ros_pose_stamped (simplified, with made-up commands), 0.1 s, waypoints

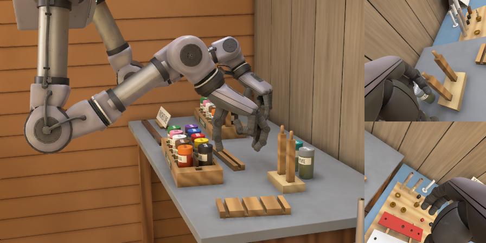R 384 -300 269, 0 0 -100, 100 0 0, 63, tips 14 8 124, 24 85 125, 5 85 126, -11 40 66, -27 38 59. L 552 224 199, 2 -2 -100, -80 60 -2, 22, tips 15 -20 124, 23 -71 126, 5 -44 74, -11 -40 66, -27 -38 60. Base. Camera 174 -1361 588, 8 97 -24, 100 -9 -3
right_pose: {position: {x: 0.3844, y: -0.3001, z: 0.2688}, orientation: {x: -0.708, y: -0.707, z: -0.001, w: 0.001}}
right_gripper: {position: 0.0625}
right_thumb: {thumb_x: 0.0145, thumb_y: 0.0076, thumb_z: 0.1244}
right_index: {index_x: 0.0240, index_y: 0.0851, index_z: 0.1255}
right_middle: {middle_x: 0.0050, middle_y: 0.0853, middle_z: 0.1256}
right_ring: {ring_x: -0.0113, ring_y: 0.0403, ring_z: 0.0657}
right_little: {little_x: -0.0271, little_y: 0.0377, little_z: 0.0590}
left_pose: {position: {x: 0.5517, y: 0.2235, z: 0.1986}, orientation: {x: -0.444, y: 0.896, z: -0.011, w: 0.003}}
left_gripper: {position: 0.0225}
left_thumb: {thumb_x: 0.0146, thumb_y: -0.0196, thumb_z: 0.1242}
left_index: {index_x: 0.0226, index_y: -0.0706, index_z: 0.1257}
left_middle: {middle_x: 0.0050, middle_y: -0.0435, middle_z: 0.0741}
left_ring: {ring_x: -0.0113, ring_y: -0.0402, ring_z: 0.0662}
left_little: {little_x: -0.0271, little_y: -0.0378, little_z: 0.0597}
base: {forward: 0.0000, left: 0.0000, turn_left: 0.000}

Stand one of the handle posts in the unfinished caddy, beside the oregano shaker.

right_pose: {position: {x: 0.3847, y: -0.3000, z: 0.2690}, orientation: {x: -0.703, y: -0.711, z: -0.001, w: 0.001}}
right_gripper: {position: 0.0632}
right_thumb: {thumb_x: 0.0146, thumb_y: 0.0077, thumb_z: 0.1244}
right_index: {index_x: 0.0241, index_y: 0.0852, index_z: 0.1255}
right_middle: {middle_x: 0.0050, middle_y: 0.0854, middle_z: 0.1256}
right_ring: {ring_x: -0.0115, ring_y: 0.0405, ring_z: 0.0656}
right_little: {little_x: -0.0273, little_y: 0.0381, little_z: 0.0588}
left_pose: {position: {x: 0.5945, y: 0.1870, z: 0.2042}, orientation: {x: -0.277, y: 0.961, z: -0.017, w: 0.001}}
left_gripper: {position: 0.0210}
left_thumb: {thumb_x: 0.0144, thumb_y: -0.0210, thumb_z: 0.1240}
left_index: {index_x: 0.0228, index_y: -0.0715, index_z: 0.1255}
left_middle: {middle_x: 0.0050, middle_y: -0.0436, middle_z: 0.0745}
left_ring: {ring_x: -0.0113, ring_y: -0.0402, ring_z: 0.0668}
left_little: {little_x: -0.0271, little_y: -0.0378, little_z: 0.0602}
base: {forward: -0.0002, left: 0.0004, turn_left: 0.000}
